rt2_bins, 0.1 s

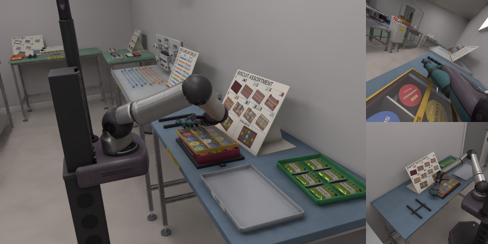R 392 207 860, -29 32 -90, -15 91 38, 0, tips 65 96 79, 23 60 91, 5 62 95, -12 57 90, -29 52 78. Base. Camera -31 -1223 1460, 25 91 -34, 95 -29 -7

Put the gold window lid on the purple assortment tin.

0 128 124 129 128 128 128 255 128 128 128 128 128 128 128 128 128 128 128 128 128 128 128 128 128 128
